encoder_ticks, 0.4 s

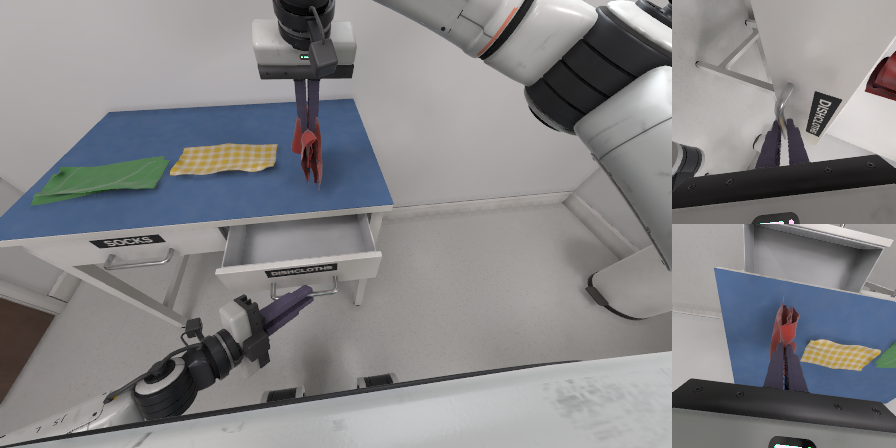R joints 100 10 -76 76 77 -95 63, 575 -6 921, 37 5 -93, -3 100 4, 4. L joints 7 57 -66 131 -28 -21 -4, 341 34 660, 58 -73 -37, 54 1 84, 12. Torso joints 186. Base. Head -7 52. Camera 145 -9 1149, 62 -7 -78, -12 -99 0
3188,2164,1179,2913,2926,962,2762,4,2129,2697,1302,3534,1729,1812,2006,12,186,0,0,2048,1969,2635

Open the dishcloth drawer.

3188,2164,1178,2913,2926,962,2762,4,2049,2713,1330,3560,1664,1828,2024,6,186,0,0,2048,1971,2635
